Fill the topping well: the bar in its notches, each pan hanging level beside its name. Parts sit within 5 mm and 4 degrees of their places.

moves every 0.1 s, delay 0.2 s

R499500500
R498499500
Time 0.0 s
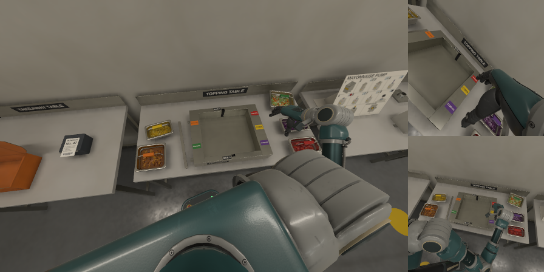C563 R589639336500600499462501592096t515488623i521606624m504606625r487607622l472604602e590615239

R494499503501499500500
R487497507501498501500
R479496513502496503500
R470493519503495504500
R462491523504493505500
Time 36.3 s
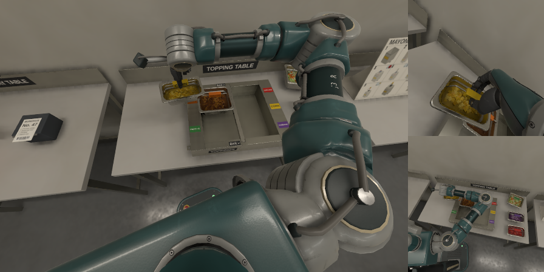C563 R479596357499600503475497597013t515531624i525558626m506559625r490542556l478541551e570547332

R559498498e554501460
R559500498500502499500
R560498498500503499500
R560498498500503500500t504524491r500501499l500501499
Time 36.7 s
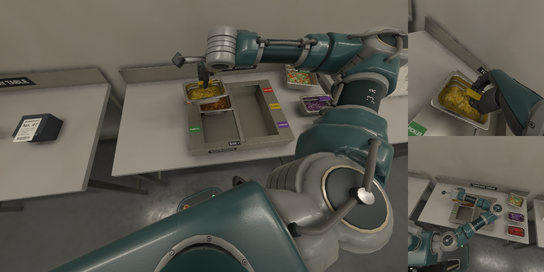C563 R500596357499600503478497598013t515531624i525558625m506559625r490542556l478541551e592548319

R560498498500503500500
R559499498
R559500498500502499500
R559500499500503499500
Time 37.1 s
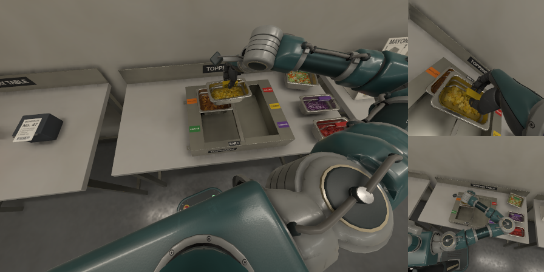C563 R528596357499600503482497598013t515531624i525558625m506559625r490543556l478542551e610549299

R554506498500503500500e518503451
R543516498500502500500
R528524498
R513524500
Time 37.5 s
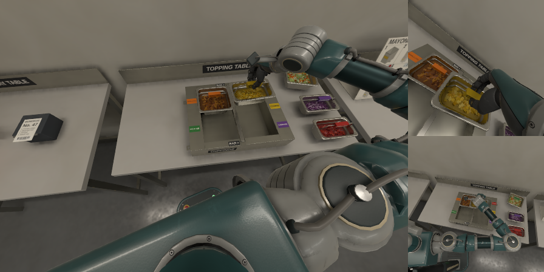C563 R551597357500600503486497599012t515532624i525559626m506559625r490543555l478542551e619549278

R504518499
R500508499
R499501499
hold
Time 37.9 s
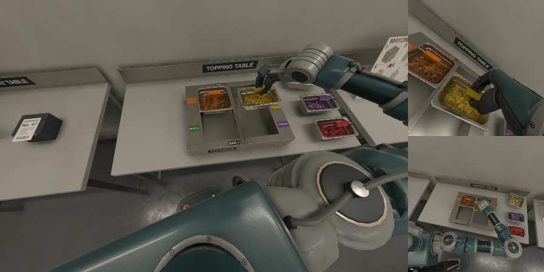C563 R559606357500600502486498599012t515532624i525559626m506559625r490543555l478542551e620549272

hold
hold
R499505498501502500500
R499514498501503500500
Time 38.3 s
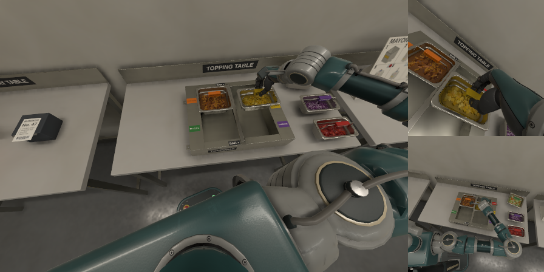C563 R559607357500600502486498599012t515532624i525559626m506559625r490543555l478542551e620549272

R500525498500503500500
R501532499
R501532499500501500500
R501528499t503518494i497490496m500493497
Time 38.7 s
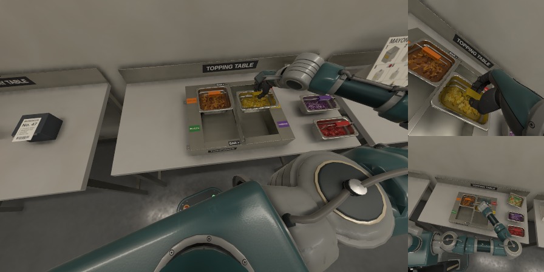C563 R559612357500600503489497599012t515532624i525559626m506559625r490543555l478542551e620549274

R499521499t501506498i499497499m500498499
R499515499t500499500i500501500m500501500
R499507499t500499500i501501500m500501500
Rt500499500i500502500m500502500
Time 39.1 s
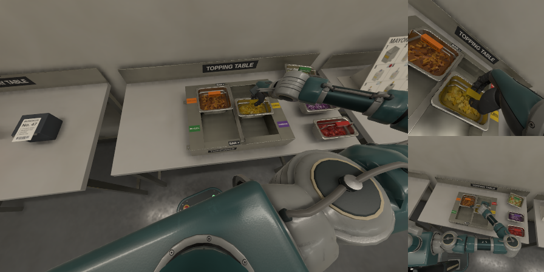C563 R559624357500600503490497599014t515531624i524559626m506560625r490543555l478542551e619549277

R500500498t500498500i500502500m500502500
Rt500495500i500507500m500505500r500499502l500499501
Rt500493500i500509500m500508500r500497503l501497503
Rt500496500r500500505l501498506
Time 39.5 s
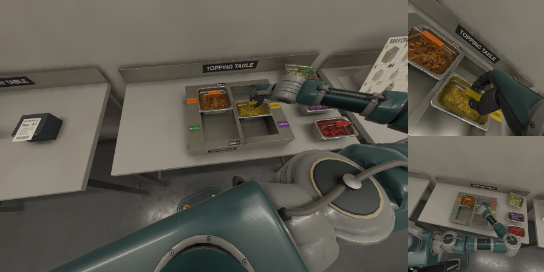C563 R559626358500600503490497599018t515529624i524562626m506562625r490543555l478542551e619549278

Ri499503500r500499504l501499503
R499498498r500500506l500500502
R499489499l500500502
R500477501r500500504
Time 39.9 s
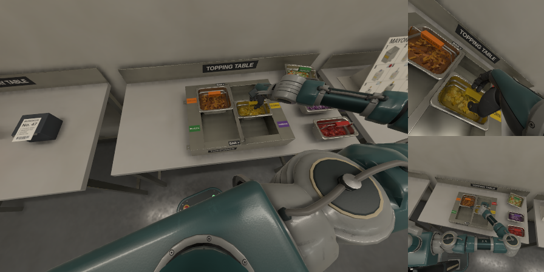C563 R559626358500600503490497599032t515523624i524570626m506570625r490541560l478540555e619549278

R505470512
R510470525l500500502
R516479541
R519490550
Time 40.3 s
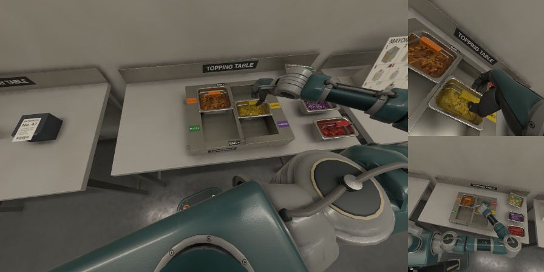C563 R560619359500600503490497599032t515523624i524570626m506570625r490540566l478540557e620548276

R517498546500499500500l501500501
R512500535
R507499518
hold
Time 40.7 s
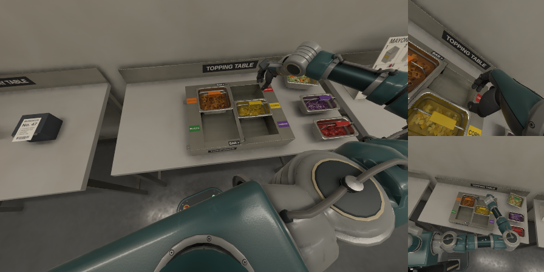C563 R566614375499600502490498599032t515523624i524570626m506570625r490540566l478540559e617549284

hold
hold
hold
hold
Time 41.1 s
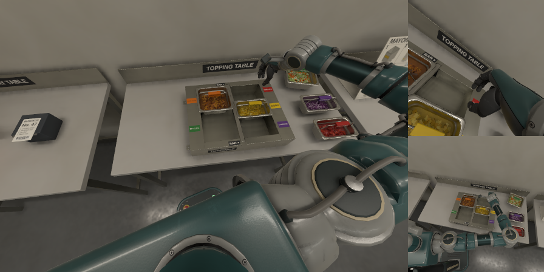C563 R569614382499600503489497599032t515523624i524570626m506570625r490540566l479540559e616550287

hold
B498497500
B495491500
B490484500
B486477500
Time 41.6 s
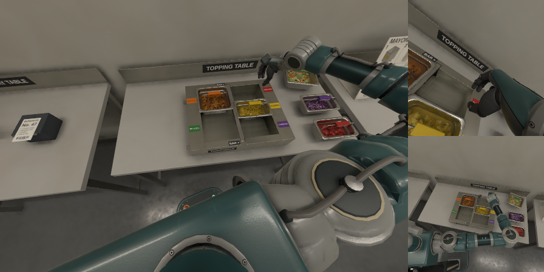C563 R569614382500600503489497599032t515523624i524570626m506570625r490540566l479540559e616550287

B482470500
B479464501
B476460501
B474456501
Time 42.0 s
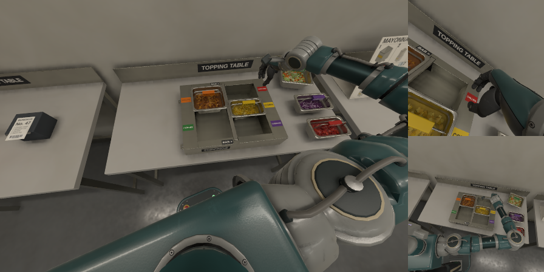C563 R569614382500600503489497599032t515523624i524570626m506570625r490540566l479540559e617550286

B472454500
B471451500
R499499499 B470451500
B470450501
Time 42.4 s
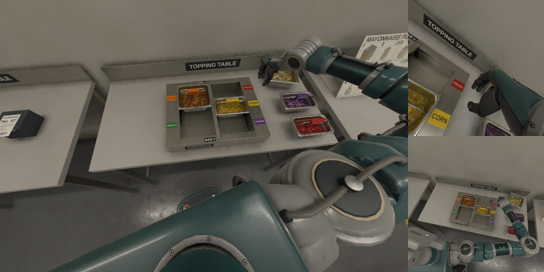C563 R569614382500600503489497599032t515523624i524570626m506570625r490540566l479540559e616550287

B471452501
B473454501
B475458500
B477462500
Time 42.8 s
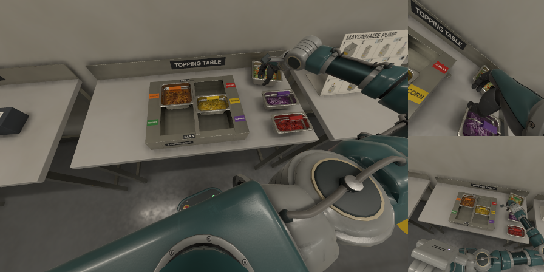C563 R569614382499600503489497599032t515523624i524570626m506570625r490540566l479540559e616550287

B480468500
B484473500
B488480500
B492486501
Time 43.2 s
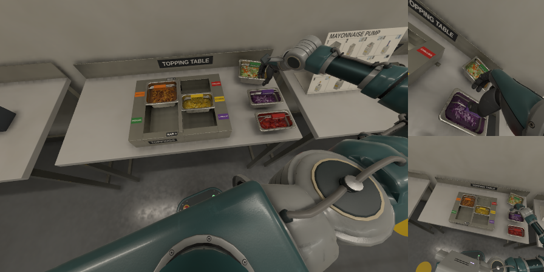C563 R568614382499600503489497599032t515523624i524570626m506570625r490540566l479540559e615550287

hold
hold
hold
B500499500
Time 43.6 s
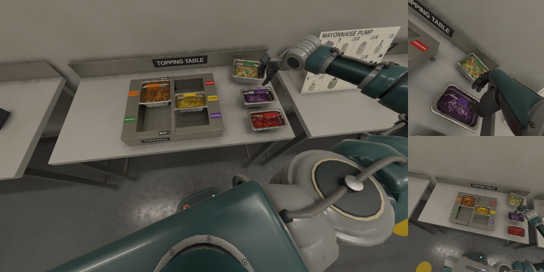C563 R568614382499600503489497599032t515523624i524570626m506570625r490540566l479540559e615550287

hold
hold
hold
hold
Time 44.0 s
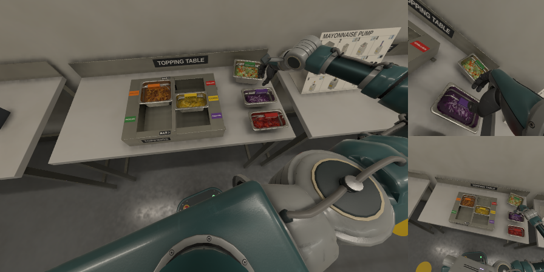C563 R569614382500600503489497599032t515523624i524570626m506570625r490540566l479540559e616550287

R502507497
R506517496
R509528495500501500500
R508531496t500503500i500496500m500497500
